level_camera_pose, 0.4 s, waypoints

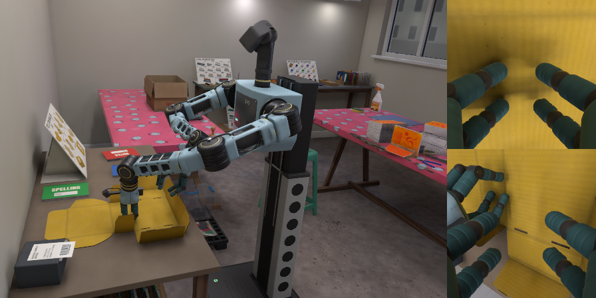R -179 607 1222, -55 81 -21, 76 59 29, 38, tips 18 -27 131, 19 28 132, -19 28 131, -19 -27 131. L -311 706 1186, -10 96 24, -34 -26 90, 23, tips 19 19 131, 19 -20 131, -19 -19 131, -19 19 131. Base. Camera 729, 2 34 94, 100 -6 0
R455652555445581479576559529038t500500500i500500500m500500500r500500500 L422677546490596524466474590023t500500500i500500500m500500500r500500500 B500500500

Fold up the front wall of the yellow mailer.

R461654559453587484586549510045t500496500i500504500m500504500r500496500 L423680546490596525467473590027t500500499i500496502m500478503
